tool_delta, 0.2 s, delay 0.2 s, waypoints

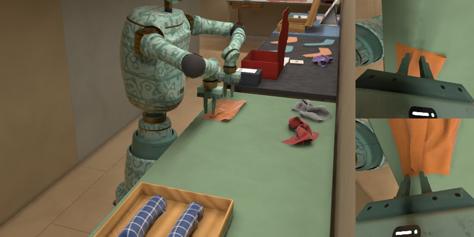R 146 675 1750, 1 100 1, 94 0 -34, 25. L 263 675 1991, 0 100 0, 93 0 -37, 25. Base. Camera 1512, 0 38 93, 100 0 0

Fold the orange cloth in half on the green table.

R501527489500500500500 L499528488500501501504 B500501500
